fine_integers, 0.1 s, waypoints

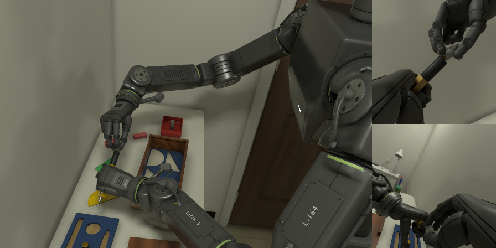R 519 34 991, -13 54 -83, 36 80 47, 9, tips 13 29 104, 20 50 105, 5 51 104, -8 34 49, -18 34 44. L 546 73 913, 53 -49 -69, -82 -10 -56, 18, tips -11 -5 100, 17 -35 53, 4 -35 55, -8 -32 46, -18 -31 47. Base. Camera 338 636 1516, 3 -82 -57, -99 -12 12
51925,3363,99111,-4733,-27683,-7858,883,1260,2899,10356,2025,4999,10490,547,5084,10394,-810,3404,4946,-1769,3426,4433,54604,7326,91345,-19365,20711,-12101,1755,-1143,-515,9978,1704,-3544,5312,426,-3515,5450,-848,-3200,4575,-1839,-3139,4666,0,0,0

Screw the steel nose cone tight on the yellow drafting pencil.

51892,3352,98934,-10870,-19858,-6097,0,1397,4033,9958,1886,4423,10289,510,4671,10230,-811,3506,4777,-1746,3415,4267,54540,7290,91386,-19302,20646,-11969,1866,-1239,-547,9931,1663,-3606,5316,432,-3566,5380,-873,-3309,4658,-1854,-3427,4412,6,6,4
